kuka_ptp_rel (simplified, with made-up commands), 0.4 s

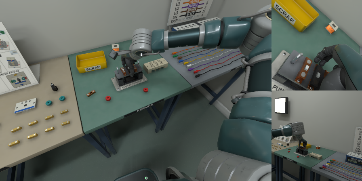R joints 114 49 -119 111 -114 54 -115, 571 -137 77, 0 0 -100, 99 13 0, 66, tips 15 7 124, 23 88 125, 6 88 125, -10 40 66, -21 39 60. Torso joints 648. Base. Camera 125 -28 483, 59 -20 -78, -32 -95 0

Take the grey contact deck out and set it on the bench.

PTP_REL {A1 -0.01, A2 0.04, A3 0.03, A4 -0.26, A5 0.19, A6 -0.09, A7 -0.34}
GRIP(52.2)
SET_thumb({thumb_x -0.9, thumb_y -1.4, thumb_z 0.0})
SET_index({index_x 0.0, index_y -7.1, index_z 0.0})
SET_middle({middle_x 0.0, middle_y -7.0, middle_z 0.0})
